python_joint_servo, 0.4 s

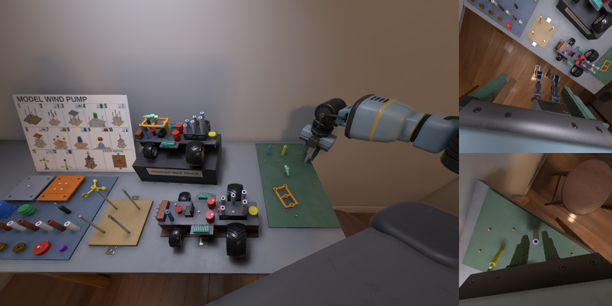R joints 109 66 -97 80 -91 75 -101, 522 -499 48, 0 0 -100, -90 -43 0, 26. L joints 158 46 -84 105 -50 115 -110, 367 225 464, 0 0 -100, 0 -100 0, 110. Torso joints 407. Base. Head -20 45. Camera 190 -28 535, 66 -24 -71, -34 -94 0
right.servo_j([1.904, 1.143, -1.701, 1.388, -1.582, 1.315, -1.767])
right.gripper.move(0.026)
left.servo_j([2.750, 0.807, -1.461, 1.837, -0.874, 1.999, -1.925])
left.gripper.move(0.110)
torso.move(0.407)
base.move(0.000, 0.000, 0.000)
head.move(-0.348, 0.785)

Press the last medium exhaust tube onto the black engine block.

right.servo_j([1.897, 1.140, -1.701, 1.384, -1.584, 1.308, -1.768])
